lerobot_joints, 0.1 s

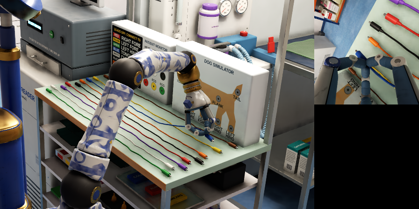R joints -21 29 -3 75 -28 86 -70, 555 44 63, 2 -50 -86, -5 86 -50, 2, tips 0 -9 131, 9 3 134, -9 2 134. Torso joints 369. Base. Camera -536 -1068 842, 57 72 -40, 80 -60 5
{"j1.pos": -20.9, "j2.pos": 29.4, "j3.pos": -2.8, "j4.pos": 74.7, "j5.pos": -27.5, "j6.pos": 85.7, "j7.pos": -70.1, "grip.pos": 2, "thumb_x.pos": 0.0, "thumb_y.pos": -9.2, "thumb_z.pos": 130.9, "index_x.pos": 8.6, "index_y.pos": 2.5, "index_z.pos": 133.7, "middle_x.pos": -8.8, "middle_y.pos": 2.5, "middle_z.pos": 133.6, "t1.pos": 368.8, "forward.pos": 0.0, "left.pos": 0.0, "turn_left.pos": 0.0}

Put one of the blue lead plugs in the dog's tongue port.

{"j1.pos": -21.5, "j2.pos": 28.1, "j3.pos": -2.2, "j4.pos": 71.7, "j5.pos": -28.6, "j6.pos": 88.6, "j7.pos": -73.7, "grip.pos": 0, "thumb_x.pos": 0.0, "thumb_y.pos": -9.7, "thumb_z.pos": 131.7, "index_x.pos": 3.7, "index_y.pos": 2.4, "index_z.pos": 131.6, "middle_x.pos": -3.8, "middle_y.pos": 2.3, "middle_z.pos": 131.5, "t1.pos": 368.8, "forward.pos": 0.0, "left.pos": -0.1, "turn_left.pos": 0.0}
